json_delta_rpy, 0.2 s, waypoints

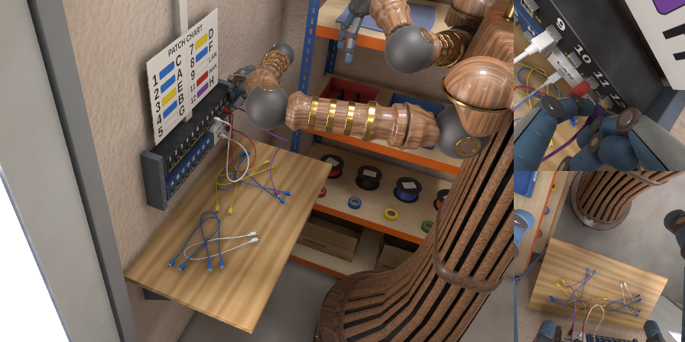R 356 -166 592, -19 15 -97, 43 90 5, 195, tips 0 -110 179, 109 0 179, 0 109 179, -109 0 179. L 777 -93 323, 59 -4 -81, 81 11 58, 0, tips 0 -21 148, 16 -6 179, 0 24 105, -15 -3 181. Base. Camera 266 1226 1254, 22 -72 -66, -94 -34 5

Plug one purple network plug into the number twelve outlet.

{"right": {"position": {"x": -0.2, "y": -0.2, "z": 0.0}, "thumb": {"thumb_x": 0.0, "thumb_y": 0.1, "thumb_z": 0.0}, "index": {"index_x": -0.1, "index_y": 0.0, "index_z": 0.0}, "middle": {"middle_x": 0.0, "middle_y": -0.1, "middle_z": 0.0}, "ring": {"ring_x": 0.1, "ring_y": 0.0, "ring_z": 0.0}}, "left": {"position": {"x": 0.6, "y": 0.7, "z": 0.8}, "rotation": {"roll": 0.0, "pitch": -0.1, "yaw": 0.1}, "thumb": {"thumb_x": 0.0, "thumb_y": -5.0, "thumb_z": -8.5}, "index": {"index_x": 8.0, "index_y": 12.0, "index_z": 0.0}, "middle": {"middle_x": 0.0, "middle_y": 1.0, "middle_z": 5.6}, "ring": {"ring_x": 0.0, "ring_y": 3.0, "ring_z": -2.0}}, "base": {"forward": -0.1, "left": 0.0, "turn_left": 0.0}}
